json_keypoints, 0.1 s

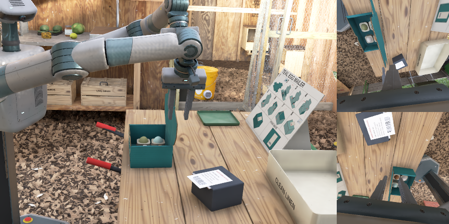R 755 -128 1072, -14 31 -94, -92 -39 1, 40. L 740 -21 1171, 24 -39 -89, 92 39 8, 0. Base. Camera 1038 -1306 1510, -24 91 -33, 96 27 5
{"right": {"points": [771.9, -165.3, 1184.7, 782.2, -116.7, 1071.4, 727.0, -140.1, 1072.2]}, "left": {"points": [710.5, 26.0, 1278.0, 749.0, -16.7, 1172.2, 730.6, -24.4, 1170.5]}, "base": [0.0, 0.0, 0.000]}

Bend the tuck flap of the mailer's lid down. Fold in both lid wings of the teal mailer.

{"right": {"points": [768.5, -163.0, 1172.8, 780.2, -113.8, 1060.0, 724.8, -136.8, 1060.1]}, "left": {"points": [710.5, 25.8, 1277.9, 748.9, -16.9, 1172.1, 730.6, -24.6, 1170.4]}, "base": [0.0, 0.1, 0.000]}
